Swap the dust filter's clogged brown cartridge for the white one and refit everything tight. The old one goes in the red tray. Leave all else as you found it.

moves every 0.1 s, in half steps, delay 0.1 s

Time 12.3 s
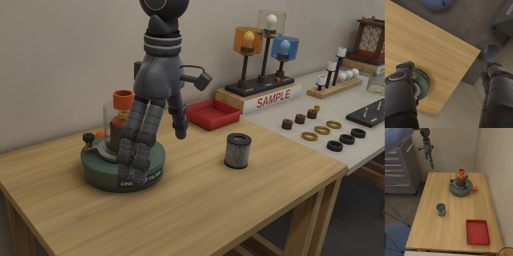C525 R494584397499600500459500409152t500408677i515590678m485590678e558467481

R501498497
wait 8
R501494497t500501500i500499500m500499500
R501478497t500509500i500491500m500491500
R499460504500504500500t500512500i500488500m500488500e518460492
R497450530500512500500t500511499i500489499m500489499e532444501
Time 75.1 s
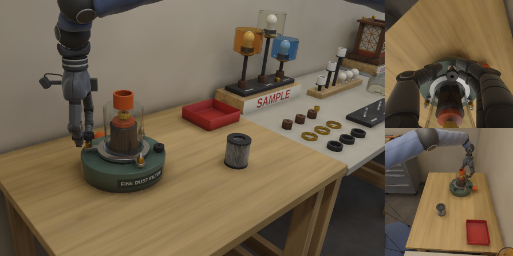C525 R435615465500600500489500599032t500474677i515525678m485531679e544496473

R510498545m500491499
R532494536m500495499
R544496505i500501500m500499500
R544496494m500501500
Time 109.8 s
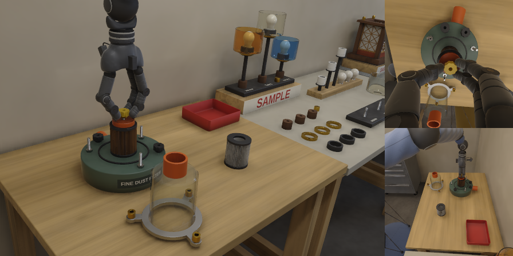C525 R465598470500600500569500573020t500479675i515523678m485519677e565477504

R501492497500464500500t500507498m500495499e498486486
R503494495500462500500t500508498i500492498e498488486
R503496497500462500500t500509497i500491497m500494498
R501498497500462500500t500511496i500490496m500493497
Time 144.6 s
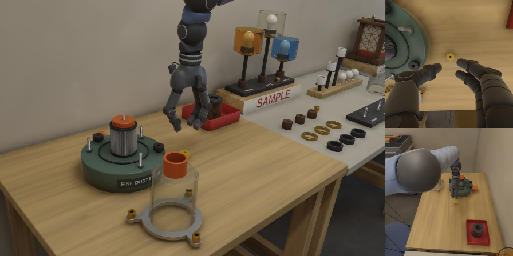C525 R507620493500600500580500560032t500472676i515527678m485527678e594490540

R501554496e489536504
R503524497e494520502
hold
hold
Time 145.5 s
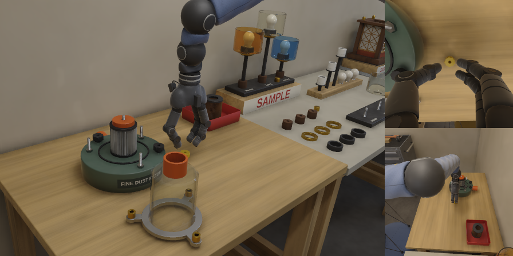C525 R507628493500600500580500560032t500472677i515527678m485527678e593495541

hold
R501522497
R499544498
R501548497
R499536498
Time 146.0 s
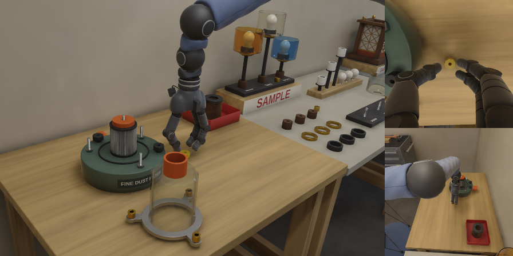C525 R507634493500600500580500560032t500472677i515527678m485527678e591499541

R501520497
hold
hold
Rt500504500i500496500m500496500
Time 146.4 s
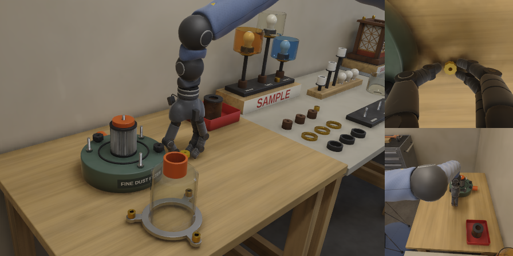C525 R507638493500600500580500560032t500472676i515527678m485527678e590501541

Rm500495500
Rt500505500i500496500m500495500
Rt500505500i500496500m500495500
Rt500505500i500496500m500496500
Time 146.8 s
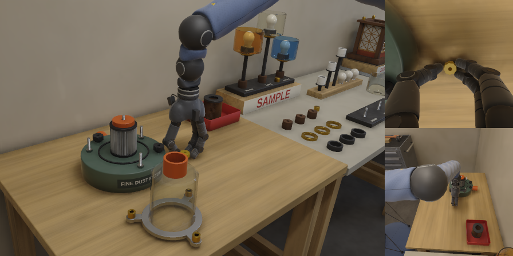C525 R507638493500600500580500560024t500476676i515523678m485522678e590501541

Rt500502499i500499499m500498499
R501498497t500507497i500495498m500495498
Rt500512495i500491497m500491497
Rt500513495i500490497m500490497
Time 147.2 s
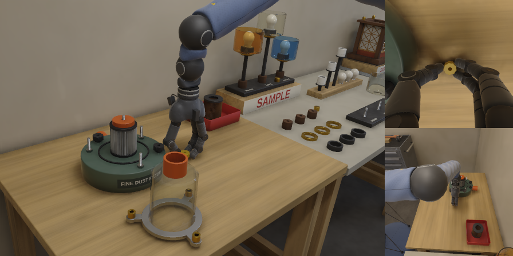C525 R507638493500600500580500560020t500478676i515522678m485520678e590501541

Rt500513496i500489497
Rt500510496i500491497m500492497
Rt500508498i500493498m500494498
hold
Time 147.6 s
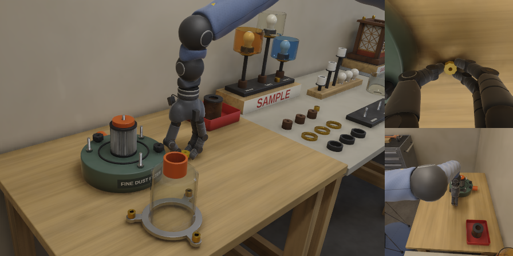C525 R507638493500600500580500560018t500479676i515521678m485519678e590501541

Rt500508497
hold
hold
R501496497
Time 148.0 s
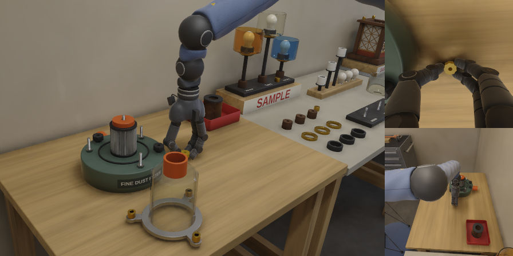C525 R507638493500600500580500560019t500479676i515521678m485519678e590501541

hold
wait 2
R501466497
R501436497
R501430497t500509497i500492498e512462498
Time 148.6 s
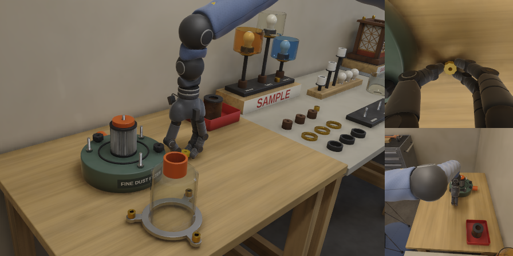C525 R507634493500600500580500560019t500479676i515521678m485519678e592497541

R504438499t500508497e510466497
R499418498e513458496
R495394497e517446493
R481386487t500509497i500492497e502444480
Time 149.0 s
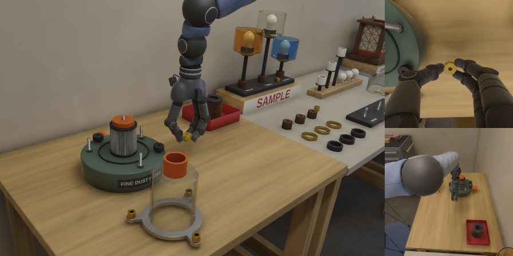C525 R507617493499600500580500560019t500479676i515521678m485519678e596487540

R461394475t500511496i500491496m500492497e483450466
R436410463t500512495i500490496m500491497e459458448
R419424454t500513495i500489496
R407438445m500491497
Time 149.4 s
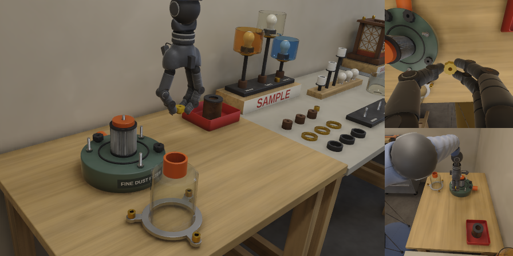C525 R496596487500600500580500560018t500479676i515521677m485519677e589476530

R402454443
R398466442
R401474445
R423482455
